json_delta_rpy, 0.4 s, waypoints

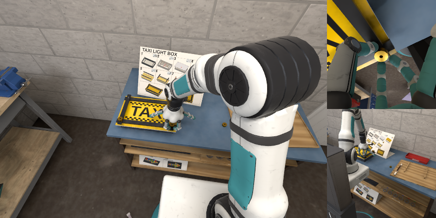R 450 213 87, 0 1 -100, -100 -9 0, 30, tips 0 -23 146, 112 -36 130, 14 19 147, -14 19 147, -113 -36 129. Base. Head 8 53. Camera 15 198 796, 59 8 -80, 14 -99 0

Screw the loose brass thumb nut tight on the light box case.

{"arm": {"rotation": {"roll": -0.1, "pitch": 0.1, "yaw": -1.0}, "grip": 0.05, "thumb": {"thumb_x": 0.0, "thumb_y": 6.2, "thumb_z": 0.6}, "index": {"index_x": 0.3, "index_y": -0.1, "index_z": -0.3}, "middle": {"middle_x": -3.0, "middle_y": -4.0, "middle_z": 0.0}, "ring": {"ring_x": 4.1, "ring_y": -5.4, "ring_z": 0.1}, "little": {"little_x": 0.5, "little_y": -0.2, "little_z": 0.5}}, "base": {"forward": 0.1, "left": -0.1, "turn_left": 0.0}, "head": {"pan": -0.1, "tilt": 0.0}}
